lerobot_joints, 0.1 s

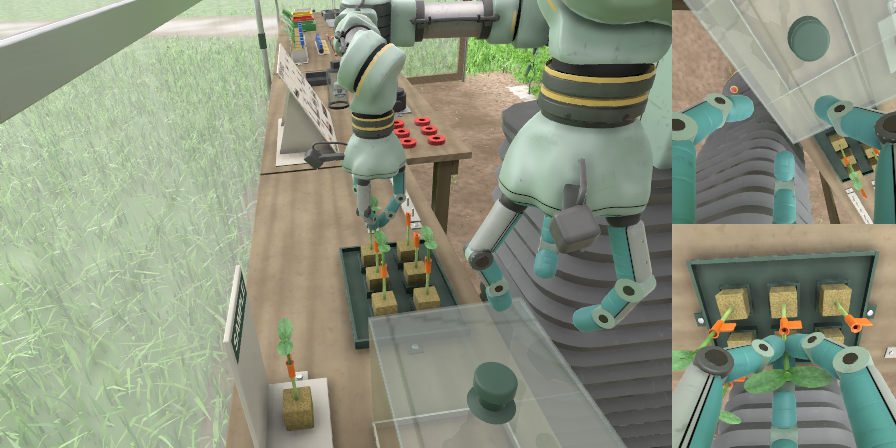R joints 92 15 -93 105 -122 105 -1, 436 -4 159, 0 -1 -100, -53 -85 1, 0, tips 0 -8 146, 8 5 147, -6 4 147. L joints 138 68 -121 128 -105 111 20, 346 335 289, 0 0 -100, 100 1 0, 54, tips 0 35 147, 30 -18 147, -31 -17 147. Torso joints 397. Base. Camera 520 596 539, -3 -84 -54, -99 8 -7
{"right_j1.pos": 92.1, "right_j2.pos": 14.8, "right_j3.pos": -93.4, "right_j4.pos": 104.8, "right_j5.pos": -122.2, "right_j6.pos": 105.4, "right_j7.pos": -1.5, "right_grip.pos": 0, "right_thumb_x.pos": 0.0, "right_thumb_y.pos": -7.8, "right_thumb_z.pos": 146.1, "right_index_x.pos": 8.1, "right_index_y.pos": 4.7, "right_index_z.pos": 146.8, "right_middle_x.pos": -6.0, "right_middle_y.pos": 3.6, "right_middle_z.pos": 146.7, "left_j1.pos": 137.5, "left_j2.pos": 67.9, "left_j3.pos": -120.7, "left_j4.pos": 127.7, "left_j5.pos": -104.7, "left_j6.pos": 111.3, "left_j7.pos": 19.8, "left_grip.pos": 38, "left_thumb_x.pos": 0.0, "left_thumb_y.pos": 34.7, "left_thumb_z.pos": 146.8, "left_index_x.pos": 30.1, "left_index_y.pos": -17.7, "left_index_z.pos": 146.9, "left_middle_x.pos": -30.8, "left_middle_y.pos": -17.1, "left_middle_z.pos": 147.0, "t1.pos": 396.9, "forward.pos": 0.0, "left.pos": 0.0, "turn_left.pos": 0.0}

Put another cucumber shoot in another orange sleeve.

{"right_j1.pos": 91.7, "right_j2.pos": 13.1, "right_j3.pos": -94.8, "right_j4.pos": 103.6, "right_j5.pos": -123.2, "right_j6.pos": 106.4, "right_j7.pos": 1.0, "right_grip.pos": 0, "right_thumb_x.pos": 0.0, "right_thumb_y.pos": -4.9, "right_thumb_z.pos": 145.2, "right_index_x.pos": 3.3, "right_index_y.pos": 2.2, "right_index_z.pos": 143.8, "right_middle_x.pos": -1.0, "right_middle_y.pos": 1.2, "right_middle_z.pos": 144.1, "left_j1.pos": 137.5, "left_j2.pos": 67.9, "left_j3.pos": -120.7, "left_j4.pos": 127.6, "left_j5.pos": -104.7, "left_j6.pos": 111.3, "left_j7.pos": 19.8, "left_grip.pos": 38, "left_thumb_x.pos": 0.0, "left_thumb_y.pos": 34.9, "left_thumb_z.pos": 146.9, "left_index_x.pos": 30.0, "left_index_y.pos": -17.7, "left_index_z.pos": 147.0, "left_middle_x.pos": -30.6, "left_middle_y.pos": -17.1, "left_middle_z.pos": 147.1, "t1.pos": 396.9, "forward.pos": 0.1, "left.pos": 0.1, "turn_left.pos": 0.0}
